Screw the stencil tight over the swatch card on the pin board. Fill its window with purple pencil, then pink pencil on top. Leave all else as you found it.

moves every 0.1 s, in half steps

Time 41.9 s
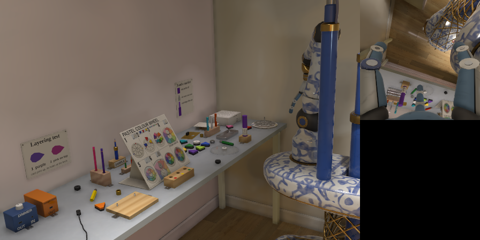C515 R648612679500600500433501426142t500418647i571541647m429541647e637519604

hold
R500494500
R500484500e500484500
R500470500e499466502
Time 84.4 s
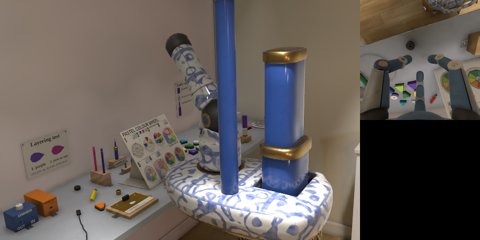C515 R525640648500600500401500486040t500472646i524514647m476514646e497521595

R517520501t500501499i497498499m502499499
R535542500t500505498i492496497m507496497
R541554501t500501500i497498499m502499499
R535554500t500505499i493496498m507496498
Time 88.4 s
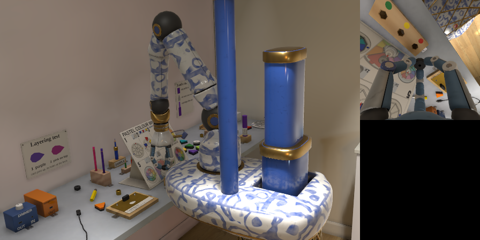C515 R474637590501600500470500405020t500482646i515509646m484509646e489503556

R425500432500464500500
R423500431499464502500
R423500433497464501500
R420502438497462501500
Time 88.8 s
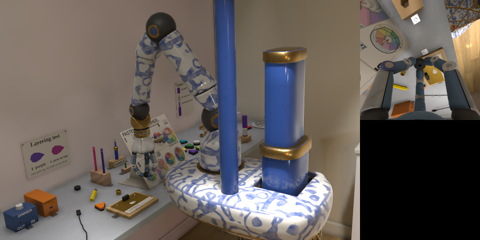C515 R456637575501600500498500400020t500482646i515509646m484509646e484504547

R431524449499462502500e461522480
R446546465499466502500e449534497
R471552483499474502500e454534515
R493546497499476502500
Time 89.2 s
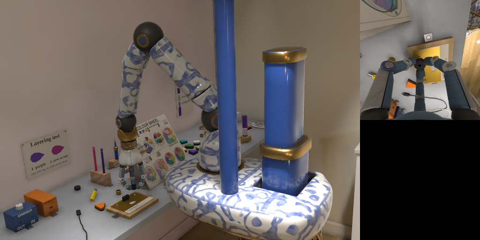C515 R446647568501600500522500403020t500482646i515509646m484509646e475510545

R502528501497446501500e491514544
R502510501497420501500e513500554
R501500503499444502500e514496537
R502498501500480500500
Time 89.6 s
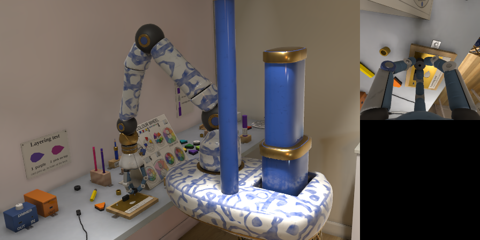C515 R446649569501600500560500420020t500482646i515509646m484509646e474512554

hold
hold
hold
R500502500
R500506500
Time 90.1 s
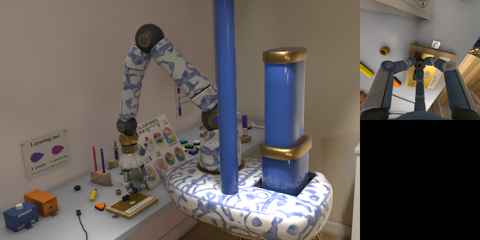C515 R447649569501600500560499420020t500482646i515509646m484509646e474512554

R499508502e497506512
R499510502501500503500e498506514
R500510500e495506511
R501510498e493508506
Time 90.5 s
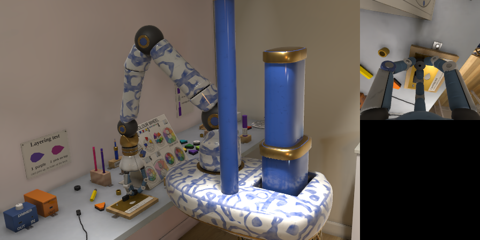C515 R446651569500600500560501420020t500482646i516509646m484509646e474513556

R500498500e501500498
Rt500511495m511493495
hold
R500500500
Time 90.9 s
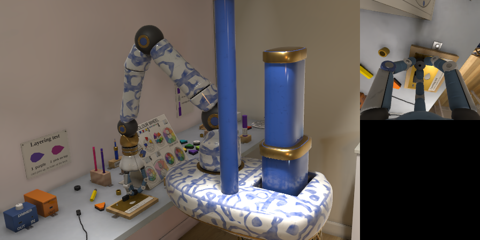C515 R446651569500600500560501420020t500482646i516509646m484509646e474513556

hold
hold
R500500500500510500500
R500500500500532500500
R500502500500560500500
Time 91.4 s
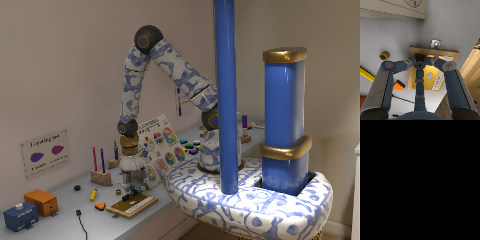C515 R446651569500600500545500411020t500482646i516509646m484509646e474513555

R500502500500584500500
R500502500500598500500
R500502500500604500500
R498502499500604500500
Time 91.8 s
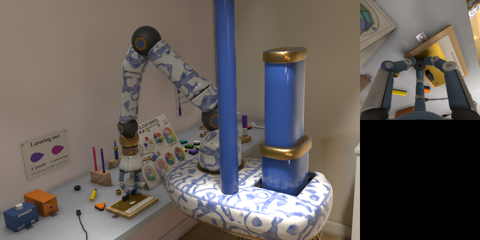C515 R446651569500600500472500404020t500482646i516509646m484509646e472513551

R498502499500604500500
R500502500500604500500
R500500500500604500500
R500500500500604500500
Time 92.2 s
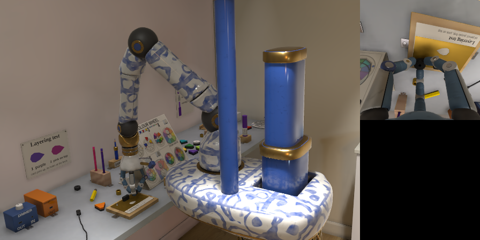C515 R446651569500600500412500453020t500482646i516509646m484509646e470514545

R500502500500606500500
R498502499500604500500
R498502499500602500500
R500502500500604500500
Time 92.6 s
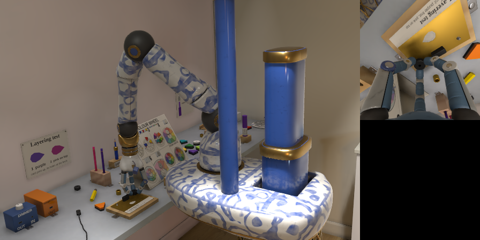C515 R446651569500600500405500531020t500482646i516509646m484509646e467516538

R500502500500604500500
R500502500500604500500
R500502500500604500500
R498502499500604500500
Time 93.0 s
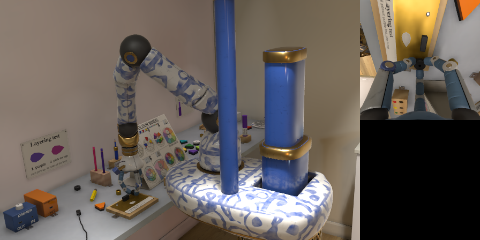C515 R446651569500600500456500590020t500482646i515509646m484509646e465519531

R498502499500604500500
R500500500500604500500i488493494m512492494
R500502500500604500500
R498502499502602501500
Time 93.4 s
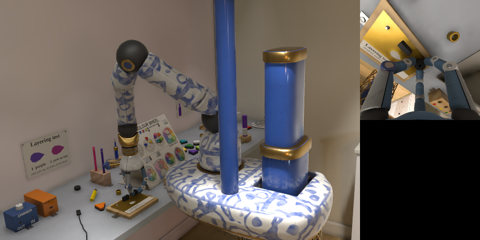C515 R446651569500600500535500594020t500482646i515510646m483509646e463522524

R498502499502602501500
R498502499500604500500
R498502499500604500500
R498502499500604500500i489491494m513493493
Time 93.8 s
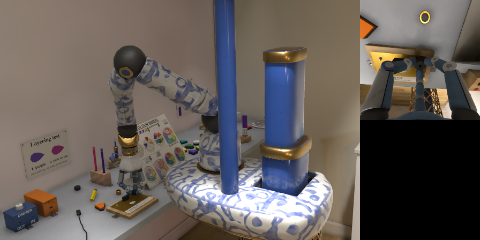C515 R446651569500600500591500541020t500483646i515510646m483509646e462526519

R498502499500604500500
R498502499500584500500
R498502499500542500500
hold
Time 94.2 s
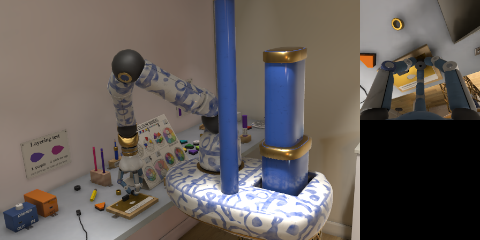C515 R446651569500600500600500492020t500483646i516510646m484510646e461528515

hold
R501498498t500508497i490493495m510493495e501502492
R501496498t500503499i496497499m504497499
R501492498500494500500t500499500i500501500m499500500
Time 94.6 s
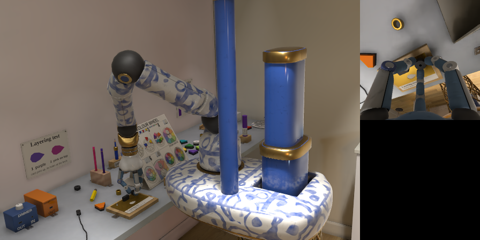C515 R446651568500600500600500493022t500482646i517510647m484510646e461529514

R501490498500484500500i501501500m499501500
R501492498500450500500t500499499i501501499m498501499
R501494498500414500500t500498500i501500499
R500496500500400500500t500498500m499501500e508480526
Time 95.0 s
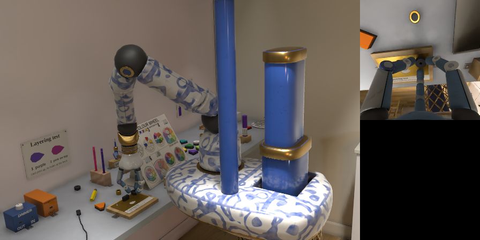C515 R446649568500600500592500539025t500480646i518511647m482511646e463525517

R500500500500398500500i501500500
R500500500498398499500t500498500i501500500m499500501
R502500501498398499500
R502500501500398500500e509484528
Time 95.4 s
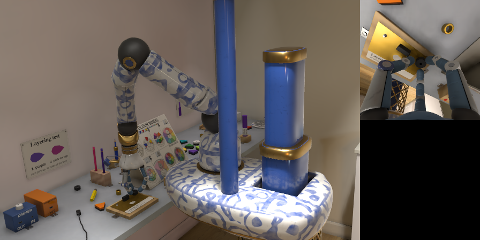C515 R446650568500600500537500593028t500478646i519511647m481512647e465521524

R500498500500398500500m499500500
R500498500500396500500t500499501
R499500502500398500500
R500500500500398500500
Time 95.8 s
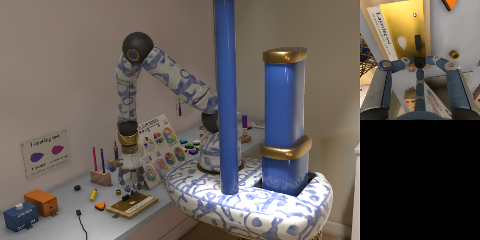C515 R446649568500600500460500592029t500477647i519511647m481512647e467517531

R500500500498396499500
R500500500498398499500e507490529
R500500500500398500500
R501500498500398500500
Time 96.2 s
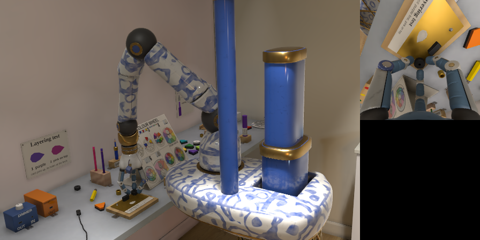C515 R446649568500600500406500535029t500477647i519511647m480512647e469514539

R502500501500400500500
R500500500500398500500
R500498500498398499500
R500498500498400499500
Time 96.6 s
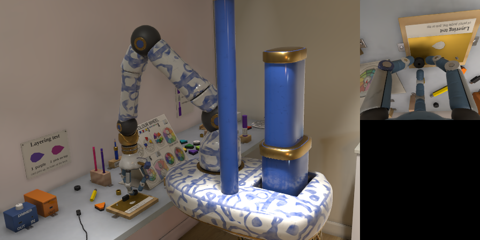C515 R446649568500600500409500458029t500477647i519511647m480512647e472512547

R500500500500398500500
R500500500500398500500e507498523
R500500500500398500500
R500502500500398500500
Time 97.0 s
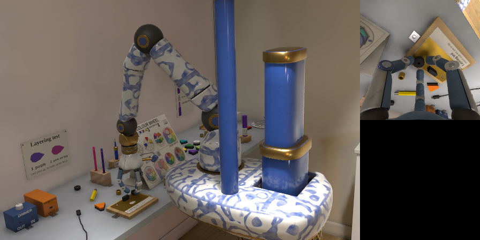C515 R446650568500600500466500406029t500477647i519511647m480512647e474512553

R502502501500398500500
R500502500498398499500
R500504500498400499500
R500504500500398500500e505504522
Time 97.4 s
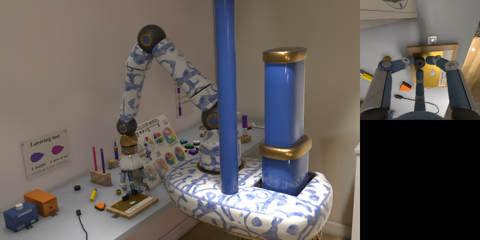C515 R446650568500600500543500410028t500477647i519511647m481510646e476512560

R500504500499406502500
R501502498500442500500
hold
R501500498500498500500
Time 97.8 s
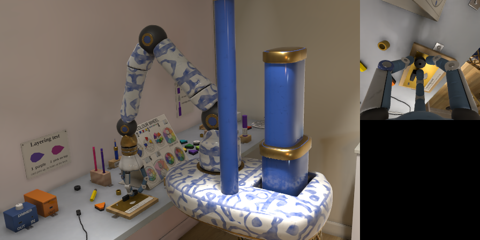C515 R446651568500600500572500431029t500477647i519511647m481511646e476513562

hold
R500500500500504500500t500504500i498498500m502499500
R500500500500516500500t500506500i496497500m504498500
R500500500500534500500t500506500
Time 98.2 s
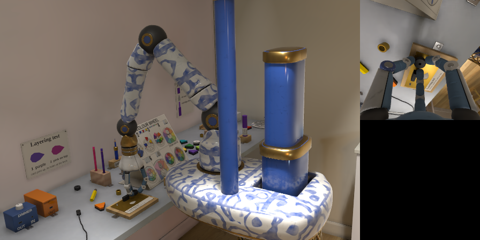C515 R446651568500600500566500425025t500480648i518510647m483510646e476513562

R502500501500564500500t500500499i500500499m504498500
R502500501500588500500t500500499i500500499m504497500
R500500500500598500500m501499500e487500470
R500500500500600500500t500508498i494496498m504498498
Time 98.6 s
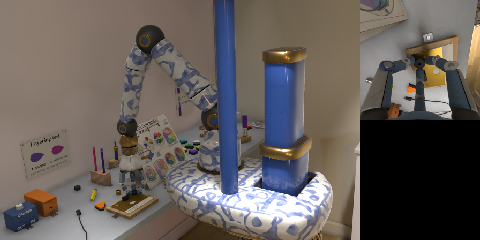C515 R446651568500600500504500400024t500478647i518510646m485509647e475513558

R502500501501600498500t500513496i488493496m509495495
R502500501501600498500t500515494i485491493m513493493
R501500498500600500500i487491493m513493492
R501500498500600500500
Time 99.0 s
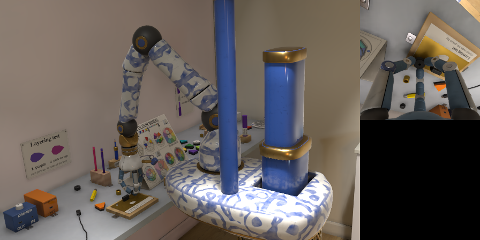C515 R446651569500600500433500426021t500481647i515510646m485509646e472513552

R503498499500600500500i489490493m513493493
R502498496500600500500e490504463
R502500496501600498500
R502498496501600498500
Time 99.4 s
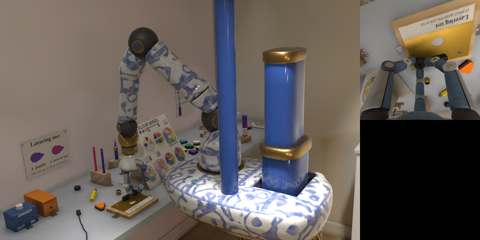C515 R446651569500600500400500495021t500481647i515511646m485509646e470514545

R501498498500600500500
R502500496500598500500
R502500496500598500500i490489493
R502498496500600500500
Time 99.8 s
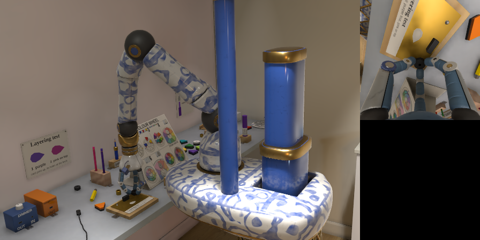C515 R446651569500600500425500566021t500481647i515511646m485509646e468516538

R502498496500600500500e488514458
R500498496500600500500
R499498497500600500500
R499500497500600500500i489487493m514491492
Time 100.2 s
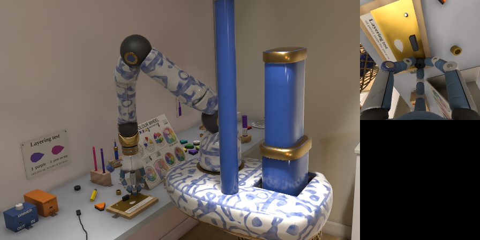C515 R447651569500600500493500600021t500481647i515511646m485510646e465519530

R499498497500598500500
R499498497500598500500e491518461
R499498497500600500500
R496498498500600500500
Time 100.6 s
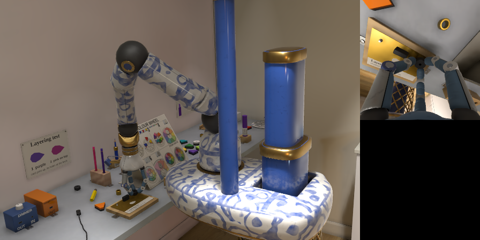C515 R447651568500600500565500576021t500481647i516510646m486510646e463523523

R498498499500600500500
R498498499500600500500e492520468
R498500499500600500500
R498498499502592501500
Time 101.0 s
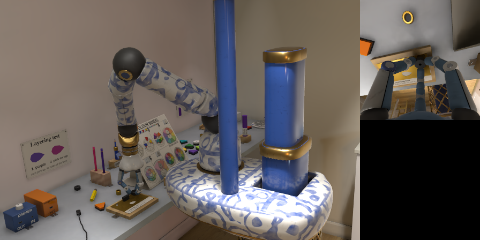C515 R447651568500600500600500510021t500481647i516510647m486510646e461527516

R498498499500556500500
R497498501500520500500
Rt500511495i487488492m511490493
hold
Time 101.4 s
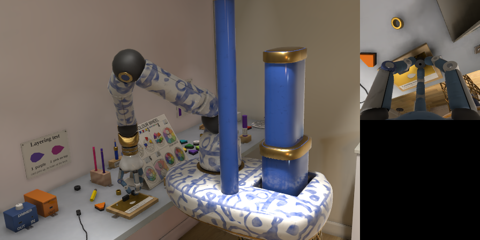C515 R447651568500600500600500492021t500481647i517510647m486510646e461528515

Rt500508496i490491494m509492495
R499498502t500503499i497497499m503498499
R499496502500496500500t500499500i501500500m500501500
R499494502500494500500t500499500i501500500m499501500
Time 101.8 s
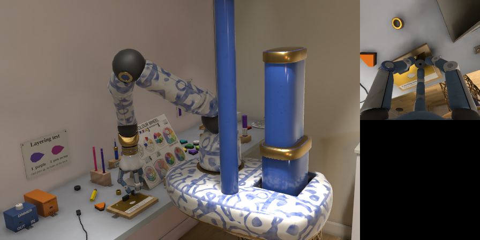C515 R446650568500600500600500493024t500480647i518511647m485511647e461528515

R500494500500484500500t500498499i502500499m499501499
R502496501500450500500t500497499i502501499m498501499e503492508
R502498501500414500500t500497500i502501500
R500498500500398500500m497500500
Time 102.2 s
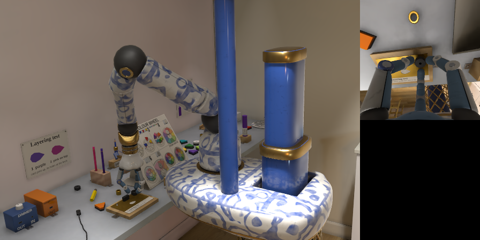C515 R447650568500600500592500538028t500477647i520512646m483512646e462526517

R500498500501396498500
R500500500501398498500m498499501
R500500500498398499500e507484529
R502500501498396499500
